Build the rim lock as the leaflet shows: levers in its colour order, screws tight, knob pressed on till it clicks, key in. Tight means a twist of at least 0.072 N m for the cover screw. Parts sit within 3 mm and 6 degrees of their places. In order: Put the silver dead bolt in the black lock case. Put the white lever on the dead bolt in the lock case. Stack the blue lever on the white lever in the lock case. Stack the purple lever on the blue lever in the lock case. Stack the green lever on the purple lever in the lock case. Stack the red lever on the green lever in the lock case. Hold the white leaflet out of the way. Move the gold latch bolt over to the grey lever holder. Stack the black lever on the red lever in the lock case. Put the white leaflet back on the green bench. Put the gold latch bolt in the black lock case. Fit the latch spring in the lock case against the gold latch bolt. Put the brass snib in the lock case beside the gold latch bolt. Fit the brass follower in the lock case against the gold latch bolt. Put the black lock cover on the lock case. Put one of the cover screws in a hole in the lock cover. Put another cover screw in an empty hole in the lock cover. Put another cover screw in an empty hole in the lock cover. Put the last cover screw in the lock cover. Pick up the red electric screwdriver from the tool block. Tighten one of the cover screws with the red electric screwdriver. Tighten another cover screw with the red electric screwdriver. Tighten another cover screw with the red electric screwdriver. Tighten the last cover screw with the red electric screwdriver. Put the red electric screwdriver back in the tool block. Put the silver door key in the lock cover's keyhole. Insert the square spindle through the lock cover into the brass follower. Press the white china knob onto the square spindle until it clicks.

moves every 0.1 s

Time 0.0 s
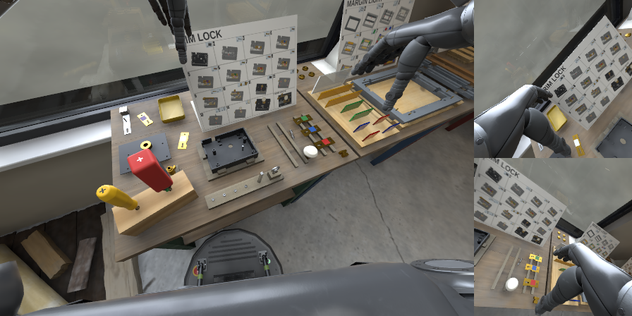C559 R573550329500600500489500599096t515488623i521606624m504606625r487607622l472604602e629509247 L473541351500600500511500401096t515512623i521394624m504394625r487393622l472396602e409521294 E494551

R499499499 L499499499
Lm500502500
Li498500500m500519499r500511501l500502501
Li496500500m500544485r500542494l502524507
Li495500500m501554462r502563467l506554496
Lm502539457r503549448l507560468
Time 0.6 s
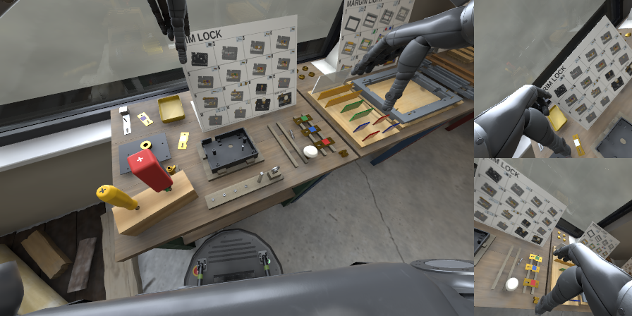C559 R573550329500600500489500599096t515488623i521606624m504606625r487607622l472604602e629509247 L473541351500600500511500401076t515512623i517395624m505448598r489452601l476440605e409521294 E494551

Li498500500m502516471r502521458l505536455
Ll501510466
Lm500501494
Li500501500m500500495r500499495l500499495
L496501500500500499500t500494502i500506502r500499496l501499497
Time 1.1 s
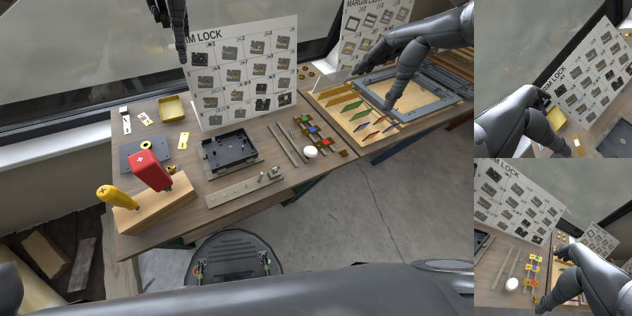C559 R573550329500600500489500599096t515488623i521606624m504606625r487607622l472604602e629509247 L473541351500600500511500401071t515512623i515396624m506457575r490460567l478461561e409521294 E494551

L492503501500501498500t500489501i500511501
L484508505501501497500t500489501i500515501
L476513509501501495500t500489500i500511500
L467519513501502493500t500489500i500510500
L461523515501503491500t500489500i500511500
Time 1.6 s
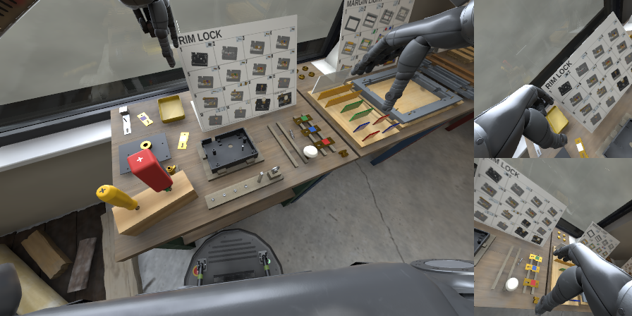C559 R573550329500600500489500599096t515488623i521606624m504606625r487607622l472604602e629509247 L462548356508600501509500400043t515494625i515415626m506456574r490460566l479461560e400528291 E494551

L457526517501503490500t500489500i500511500
L457526517501503490500t500490500i500504500
L456526518501503490500t500492500i500505500e475525481
L456526518501503490500t500492499i501512498m500500499r500500499l500500499e479522482
L456527518500503490500t500501500i500503500m499500500r500500499l500500499e483522483
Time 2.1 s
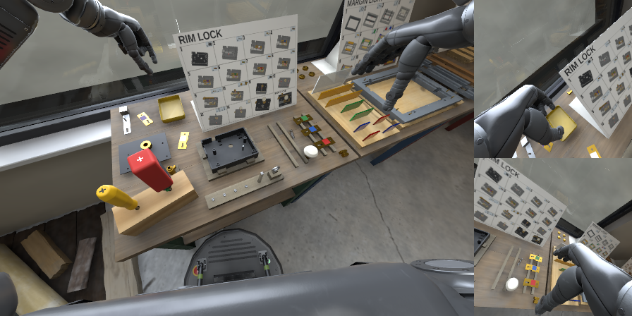C559 R573550329500600500489500599096t515488623i521606624m504606625r487607622l472604602e629509247 L441562366526597501503500400022t515480624i516430625m506456574r490460566l479461559e386542281 E494551

L457527518500503490500t500497499i500503499m500500501e488521487
L457527518501503490500t500501500i499496500m500500501r500500501l500500501e491520490
L457527518501503490500i499497500
L461524516500503491500
L466520513500502492500
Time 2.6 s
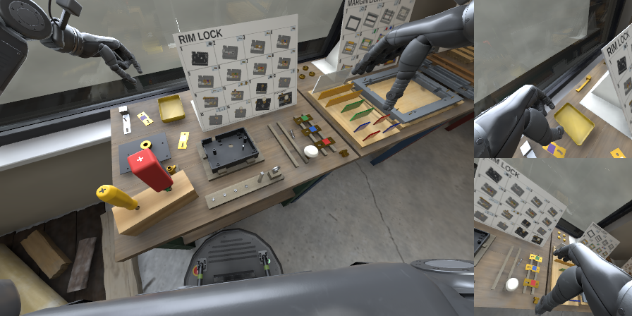C559 R573549329500600500489500599096t515488623i521606624m504606625r487607622l472604602e629509247 L420576375542591498497499400024t515481624i515426625m506457575r490460566l479461560e383552277 E494551

L475515510500502494500
L483510507501501496500
L492505503
hold
L499499499500500500500
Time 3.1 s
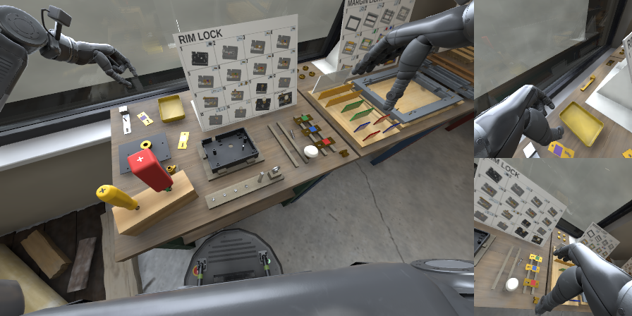C559 R573549329500600500489500599096t515488623i521606624m504606625r487607622l472604602e629509246 L414580377547588498496500400025t515481624i515426625m506457575r490460566l479461560e384555278 E494551

hold
hold
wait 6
L500498499
L500497498
hold
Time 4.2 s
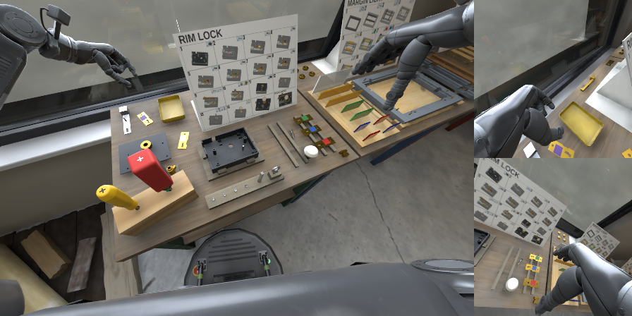C559 R573550329500600500489500599096t515488623i521606624m504606625r487607622l472604602e629509246 L414579377547588498496500400025t515481624i515426625m506457575r490460566l479461560e384555278 E494551

hold
hold
L497502499500498503500
L493506499500496507500
L487512498500493512500
L482519498499490518500
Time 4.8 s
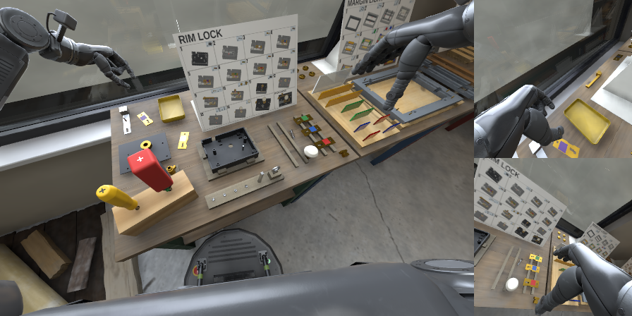C559 R573550329500600500489500599096t515488623i521606624m504606625r487607622l472604602e629509246 L410582377539592500501500400025t515481624i515426625m506457575r490460566l479461560e383555277 E494551

L477525499498486523500
L474528499497484526500
L473531499495483527500e505495506
L475531500494484526500
L478529500494487523500
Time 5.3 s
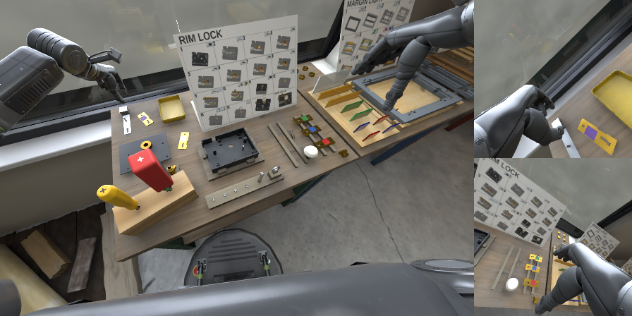C559 R573550329500600500489500599096t515488623i521606624m504606625r487607622l472604602e629509247 L396598377495600498528499404025t515481624i515426625m506457575r490460566l479461560e384553278 E494551

L483527500495490518500
L489522500497493511500
L494517499498496505500
L498511499499499502500
L499507499
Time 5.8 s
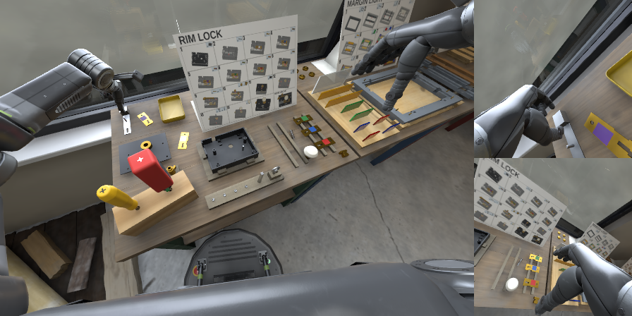C559 R573550329500600500489500599096t515488623i521606624m504606625r487607622l472604602e629509247 L389609377478597490539500408025t515481624i515426625m506457575r490460566l479461560e388556282 E494551

L500503499
hold
hold
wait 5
L498500498
L497502497500499500500
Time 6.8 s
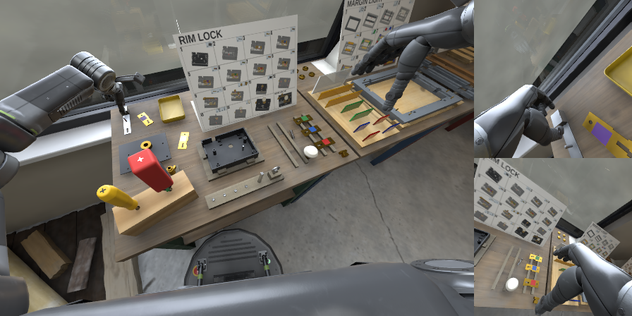C559 R573550329500600500489500599096t515488623i521606624m504606625r487607622l472604602e629509247 L389610377478597491538500408025t515481624i515426625m506457575r490460566l479461560e388557282 E494551

L497503497
L498504497
L499504498
L499505499
L500504499
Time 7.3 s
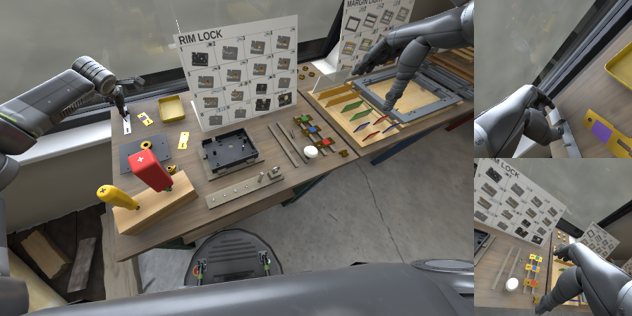C559 R573550329500600500489500599096t515488623i521606624m504606625r487607622l472604602e629509247 L388613376478597490539500408025t515481624i515426625m506457575r490460566l479461560e388558282 E494551

L500504499
L500499499
hold
hold
hold
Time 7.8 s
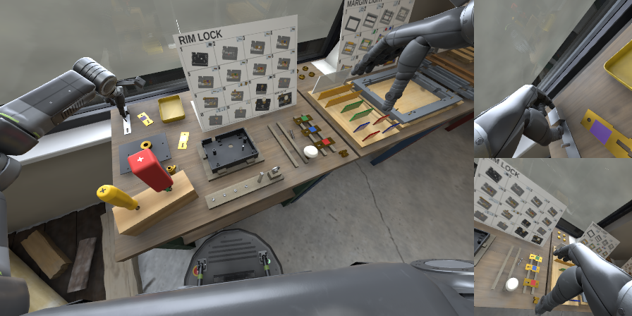C559 R573550329500600500489500599096t515488623i521606624m504606625r487607622l472604602e629509247 L388613376478597490539500408025t515481624i515426625m506457575r490460566l479461560e388558282 E494551

hold
Lt500499500
Lt500497500i500502500
Lt500495500i500504500
Li500504500
Lt500496500i500504500
Lt500496500i500504500
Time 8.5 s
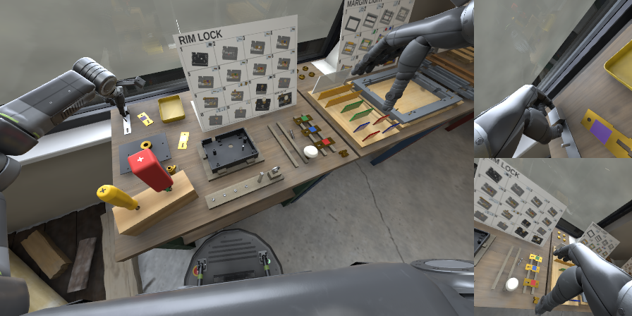C559 R573550329500600500489500599096t515488623i521606624m504606625r487607622l472604602e629509247 L388613376478597490539500408018t515476624i515430625m506457574r490460566l479461560e388558282 E494551

Lt500496500i500504500
Lt501496500i500504500
Lt501501500i500504500
Li500502500
Lt501489498i501509498m500500499r500500498l500500499
Lt502478494i503518494m500500497r500500497l501500497
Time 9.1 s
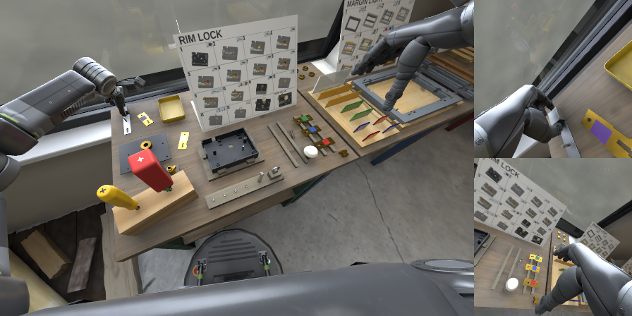C559 R573550329500600500489500599096t515488623i521606624m504606625r487607622l472604602e629509247 L388613376478597490539500408013t515473624i516435625m506457574r490460565l478461559e388558282 E494551

Lt503470490i504526490r500500497
Lt503472490m500500497r500500497l501499497
L500496499t503472490i504527489m500500497r500500497
L500493499m500500497r500500497l501500498
L500487500t502480494i501520493m500500497r500500497l500500498
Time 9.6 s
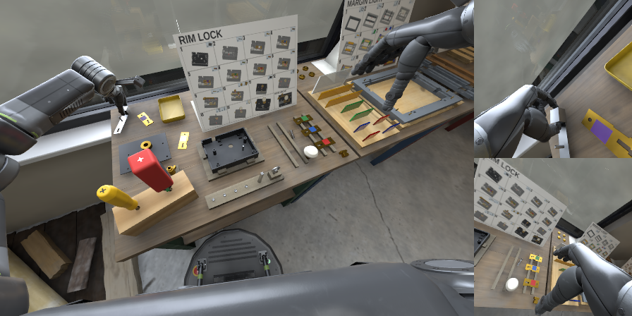C559 R573550329500600500489500599096t515488623i521606624m504606625r487607622l472604602e629509247 L388612376478597490539500408010t512471624i525437625m506456569r490460561l479460555e388558282 E494551

L500483499t504488497i493512496m500500497l500500498
L500480499t508486496i494513495m500500497r500499497l500500498
L500481499i499513496m500500497l500499498
L500484500t503481494i502515495m500500497l500499498
L500489499t500479493i503518494m500499498r500499499
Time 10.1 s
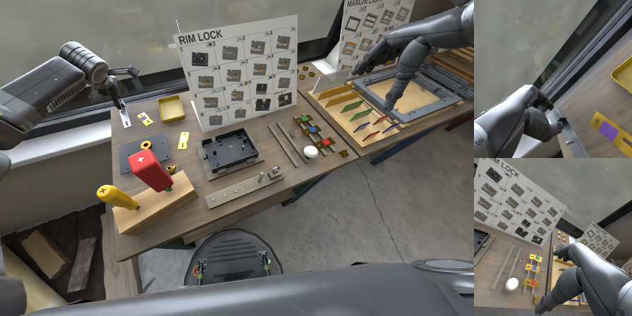C559 R573550329500600500489500599096t515488623i521606624m504606625r487607622l472604602e629509247 L388604376478597490539500408012t518472624i515435625m506456564r490459557l478459552e387555282 E494551

Lt499476492i503521492l500499499
L500497499t500474491i504524491m500499499r499499499
Lt501472489i505526489r499499499
Lr500499499
Lt501472490r500499499
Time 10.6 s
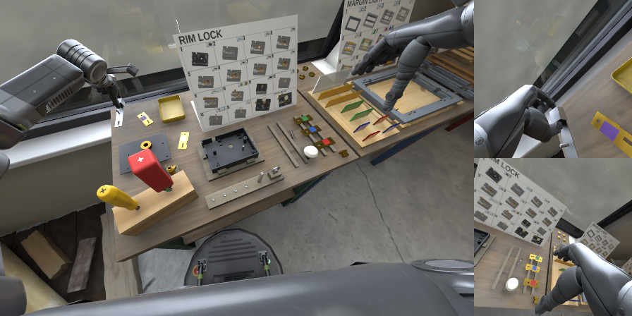C559 R573550329500600500489500599096t515488623i521606624m504606625r487607622l472604602e629509247 L388603376478597490539500408011t515471624i521435626m506455563r490458556l478458551e387555281 E494551

Li499527489
hold
Lt507473490i495526488
Lt512473490i490525488
Lt515474490
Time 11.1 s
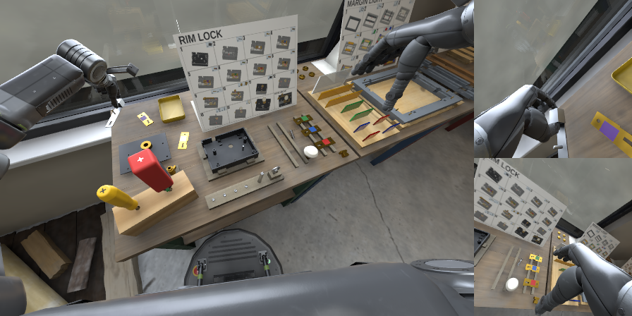C559 R573550329500600500489500599096t515488623i521606624m504606625r487607622l472604602e629509247 L388603376478597490539500408011t513472624i518436625m506455563r490457556l478458551e387555282 E494551

Lt514474491i499525490
Lt507475491i501521492
Lt500478493i502518494
Lt497480494i502516495
Lt496481494
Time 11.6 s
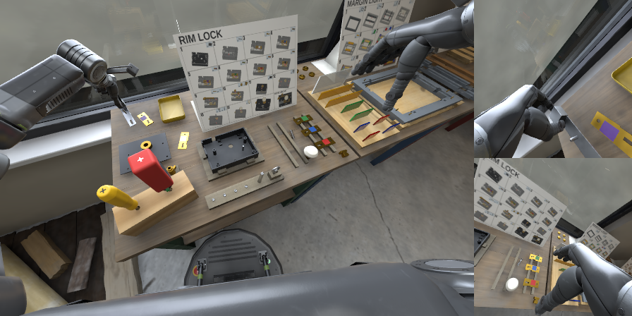C559 R573550329500600500489500599096t515488623i521606624m504606625r487607622l472604602e629509247 L388603376478597490539500408012t522472625i515435625m506455563r490457556l478458551e387555282 E494551

Lt496482495i502516495
hold
Lt497483495i502515495
hold
hold
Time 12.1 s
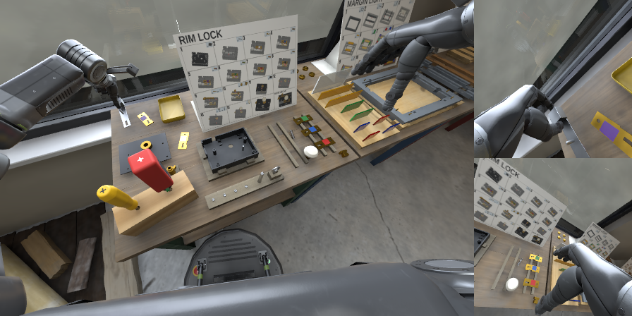C559 R573550329500600500489500599096t515488623i521606624m504606625r487607622l472604602e629509247 L388603376478597490539500408012t518472625i515435625m506455563r490457556l478458551e387555282 E494551

L500499499500501500500t499484495
L500500499499503500500
L501501500498506500500
L501502500497508500500
L501503500496509501500
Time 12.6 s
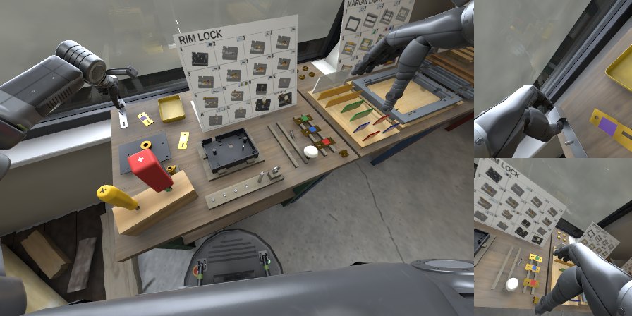C559 R573550329500600500489500599096t515488623i521606624m504606625r487607622l472604602e629509247 L389604376477597489531497405012t517472624i515435625m506455563r490457556l478458551e387555281 E494551

L500504500497507501500
L500504500498504500500
L500504499t498484495
L500504499
L500504499
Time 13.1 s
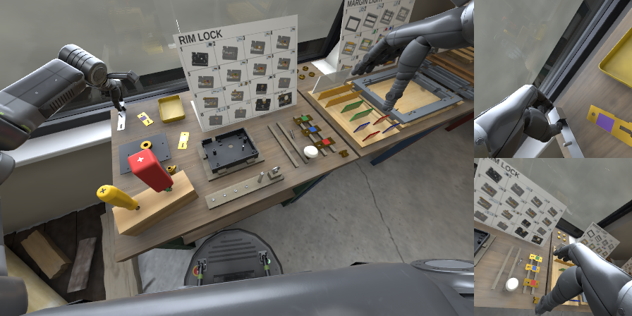C559 R573550329500600500489500599096t515488623i521606624m504606625r487607622l472604602e629509247 L389608376476596488526494404013t515472624i515435625m506455563r490457556l478458551e388556282 E494551

L500504499
L500504499
L500504499
L500504499
L500504499
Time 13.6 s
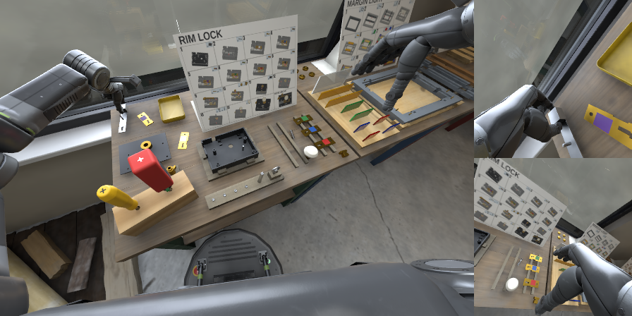C559 R573550329500600500489500599096t515488623i521606624m504606625r487607622l472604602e629509247 L389611376476596488526494404013t515472624i515435625m506455563r490457556l478458551e388557282 E494551

L500505499
L500504499
L500502499
L500500499
hold
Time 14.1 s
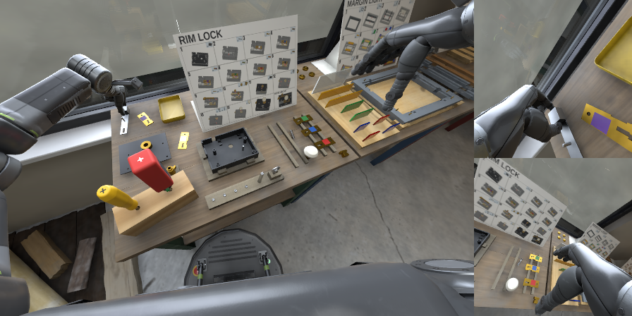C559 R573550329500600500489500599096t515488623i521606624m504606625r487607622l472604602e629509247 L389613376476596488526494404013t515472624i515435625m506455563r490457556l478458551e388558282 E494551

hold
hold
Lt500492498i501508498
Lt499500500i500501500
Lt500501500i500499500
Lt500501500i500498500
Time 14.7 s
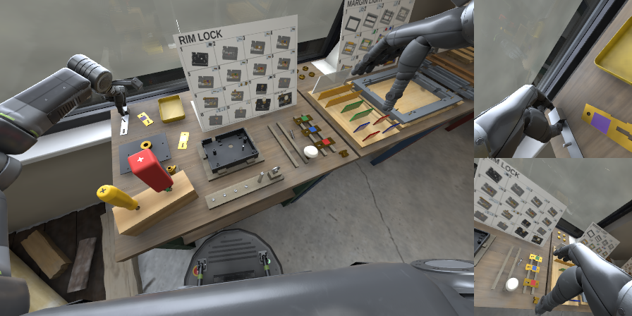C559 R573550329500600500489500599096t515488623i521606624m504606625r487607622l472604602e629509247 L389613376476596488526494404016t514475625i515433625m506455563r490457556l478458551e388558282 E494551

L500499499t500501500i500498500
Lt500502500i500498500
Lt500506500i500494500m500501504r500500503l501502502
Lm500501506r500501504l501503503
Lm500500506r500502507l500502505
Lm500500506
